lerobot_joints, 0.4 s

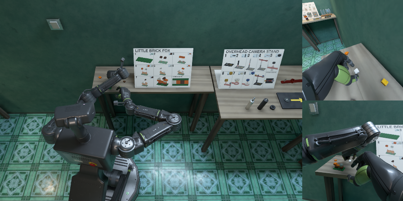R joints 84 50 -97 130 2 -47 125, 475 -21 846, 33 69 -64, 89 0 46, 16, tips 15 25 124, 15 69 125, 6 44 74, -10 40 66, -22 39 60. L joints 76 -13 -53 44 1 -114 136, 648 53 816, 50 6 -87, 11 -99 0, 16, tips 15 -25 125, 15 -68 126, 6 -43 74, -10 -40 66, -22 -39 60. Torso joints 221. Base. Camera -354 -431 2108, 54 10 -84, 19 -98 0
{"right_j1.pos": 83.5, "right_j2.pos": 49.9, "right_j3.pos": -97.1, "right_j4.pos": 130.4, "right_j5.pos": 1.6, "right_j6.pos": -46.7, "right_j7.pos": 124.7, "right_grip.pos": 16, "right_thumb_x.pos": 15.1, "right_thumb_y.pos": 25.2, "right_thumb_z.pos": 124.1, "right_index_x.pos": 15.0, "right_index_y.pos": 68.5, "right_index_z.pos": 125.4, "right_middle_x.pos": 6.2, "right_middle_y.pos": 43.6, "right_middle_z.pos": 74.1, "right_ring_x.pos": -10.1, "right_ring_y.pos": 40.4, "right_ring_z.pos": 65.8, "right_little_x.pos": -21.5, "right_little_y.pos": 38.7, "right_little_z.pos": 59.7, "left_j1.pos": 75.6, "left_j2.pos": -12.6, "left_j3.pos": -52.8, "left_j4.pos": 44.1, "left_j5.pos": 1.4, "left_j6.pos": -114.2, "left_j7.pos": 135.7, "left_grip.pos": 17, "left_thumb_x.pos": 15.1, "left_thumb_y.pos": -25.0, "left_thumb_z.pos": 124.7, "left_index_x.pos": 15.2, "left_index_y.pos": -68.5, "left_index_z.pos": 125.5, "left_middle_x.pos": 6.3, "left_middle_y.pos": -43.5, "left_middle_z.pos": 74.0, "left_ring_x.pos": -9.7, "left_ring_y.pos": -40.0, "left_ring_z.pos": 66.2, "left_little_x.pos": -21.7, "left_little_y.pos": -38.8, "left_little_z.pos": 59.8, "t1.pos": 220.6, "forward.pos": 0.0, "left.pos": 0.0, "turn_left.pos": 0.0}

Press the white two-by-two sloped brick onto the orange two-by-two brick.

{"right_j1.pos": 83.5, "right_j2.pos": 49.9, "right_j3.pos": -97.0, "right_j4.pos": 130.5, "right_j5.pos": 1.6, "right_j6.pos": -46.7, "right_j7.pos": 124.7, "right_grip.pos": 17, "right_thumb_x.pos": 14.7, "right_thumb_y.pos": 24.3, "right_thumb_z.pos": 124.4, "right_index_x.pos": 14.7, "right_index_y.pos": 68.4, "right_index_z.pos": 125.5, "right_middle_x.pos": 6.0, "right_middle_y.pos": 44.0, "right_middle_z.pos": 73.5, "right_ring_x.pos": -10.2, "right_ring_y.pos": 40.6, "right_ring_z.pos": 65.1, "right_little_x.pos": -21.0, "right_little_y.pos": 38.9, "right_little_z.pos": 59.1, "left_j1.pos": 75.4, "left_j2.pos": -12.5, "left_j3.pos": -52.8, "left_j4.pos": 44.1, "left_j5.pos": 1.4, "left_j6.pos": -114.0, "left_j7.pos": 135.7, "left_grip.pos": 17, "left_thumb_x.pos": 14.4, "left_thumb_y.pos": -24.9, "left_thumb_z.pos": 124.8, "left_index_x.pos": 15.3, "left_index_y.pos": -69.0, "left_index_z.pos": 124.8, "left_middle_x.pos": 6.2, "left_middle_y.pos": -43.7, "left_middle_z.pos": 74.1, "left_ring_x.pos": -9.8, "left_ring_y.pos": -40.0, "left_ring_z.pos": 66.3, "left_little_x.pos": -21.5, "left_little_y.pos": -38.8, "left_little_z.pos": 59.8, "t1.pos": 220.6, "forward.pos": 0.0, "left.pos": 0.1, "turn_left.pos": 0.0}
